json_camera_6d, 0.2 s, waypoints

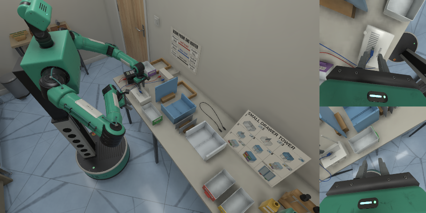R -214 -1 1230, 50 46 74, 22 75 -62, 34. L -159 -172 1494, 2 63 77, -73 54 -42, 32. Base. Camera 1190, -2 -63 -77
{"right": {"position": [-0.214, -0.001, 1.230], "rotation": [0.838, -0.473, -0.272, 0.225, 0.753, -0.619], "gripper": 0.034}, "left": {"position": [-0.159, -0.172, 1.494], "rotation": [0.688, 0.551, -0.473, -0.726, 0.542, -0.424], "gripper": 0.032}, "base": [0.000, 0.000, 0.000]}

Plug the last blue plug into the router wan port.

{"right": {"position": [-0.214, -0.001, 1.230], "rotation": [0.838, -0.473, -0.272, 0.225, 0.753, -0.619], "gripper": 0.034}, "left": {"position": [-0.159, -0.159, 1.510], "rotation": [0.683, 0.557, -0.472, -0.730, 0.540, -0.418], "gripper": 0.032}, "base": [0.000, 0.000, -0.001]}
